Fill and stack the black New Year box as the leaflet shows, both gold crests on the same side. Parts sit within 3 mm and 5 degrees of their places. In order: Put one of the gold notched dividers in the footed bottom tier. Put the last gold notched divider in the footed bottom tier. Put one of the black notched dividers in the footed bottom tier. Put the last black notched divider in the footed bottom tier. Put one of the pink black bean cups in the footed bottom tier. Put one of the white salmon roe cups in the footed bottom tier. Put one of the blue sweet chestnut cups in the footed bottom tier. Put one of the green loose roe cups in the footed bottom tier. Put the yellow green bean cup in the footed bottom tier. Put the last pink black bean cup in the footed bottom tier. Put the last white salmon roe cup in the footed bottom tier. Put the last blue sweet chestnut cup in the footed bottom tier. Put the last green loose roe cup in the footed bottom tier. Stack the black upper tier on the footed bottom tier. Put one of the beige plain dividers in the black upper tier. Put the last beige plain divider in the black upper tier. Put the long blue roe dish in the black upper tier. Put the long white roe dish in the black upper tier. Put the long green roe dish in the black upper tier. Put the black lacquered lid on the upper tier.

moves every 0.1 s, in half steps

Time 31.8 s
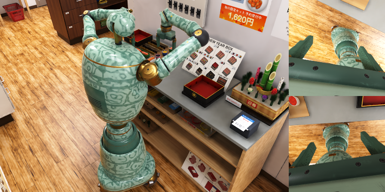C540 R527697603500600499576500435110e566647542 L461706643501600500576500435110e395665669

L499500499500500500497
R509500486500504500500 L486504506500504500500
R524502465500510500500 L466512517500508500495
R542504442500516500500 L443520528500514500500
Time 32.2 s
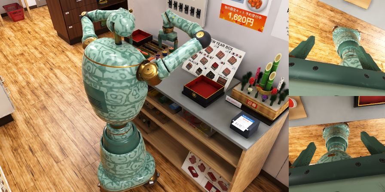C540 R531697598500600500573500431110e568648538 L456708646501600500574500432102e390667669

R556506426500520500500 L423526536500520500494
R563506419500524500500 L413528543500524500500
R563506416500524500500 L412530544500524500495
R566508413499524499500 L409532544501524501500
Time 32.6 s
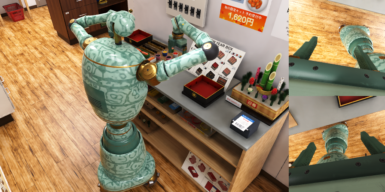C540 R542699583499600500561501421110e574653517 L440714654501600500562499422091e369677662

R563510413499524499500 L410532543501524501494
R562512412499526499500 L412532544501524501500
R556516411499526499500 L412530544501522501495
R553522409499528499500 L410532546499522501500
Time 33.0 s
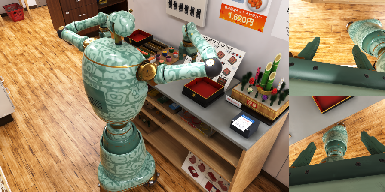C540 R557702561499600501543501410110e574662495 L418722665501600500546499411080e352683647

R548528406499528499500 L410532546500524500494
R542532406499528499500 L410532546501524501500e457524442
R536536406499528499500 L410532546501524501495
R529542407497528500500 L412532547501524501500
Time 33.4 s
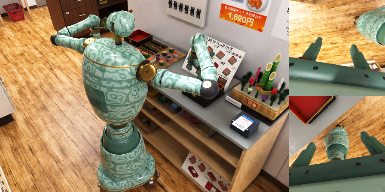C540 R566710541500600501523501403110e568678474 L399729675501600499529499404069e342688634

R524546407497528500500 L412532547501522501494
R518548407499528499500e436574429 L412532547501524501500e486528469
R515550407499528499500e420552427 L410530549503524500495e490534476
R514552405497528500500e409532427 L409532547503524500500e495528483
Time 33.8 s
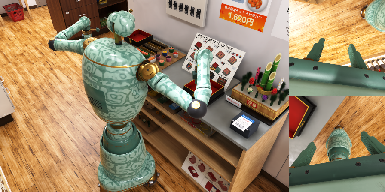C540 R569720521500600501503501400110e553694458 L380736685501600499512499401058e339693627

R515552407497528500500e405514434 L410532546501522501495e499524490
R515552404497530500500e399502440 L410532549501524501500e503526497
R515552404499530499500e402490448 L410532549501524501497e506522506
R515552407499528499500e409480458 L423528542503520503500e506514509
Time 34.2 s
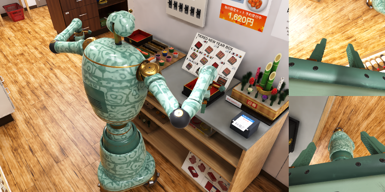C540 R572732500499600501481501402110e532695445 L361743695501600499494499400050e340698626

R515550407499528499500e417474469 L440520533503516503500e507514507
R514542420499524499500e438474480 L463510519e504508507
R511534436499518499500e458474488 L484504510501504501500
R507522462499512499500
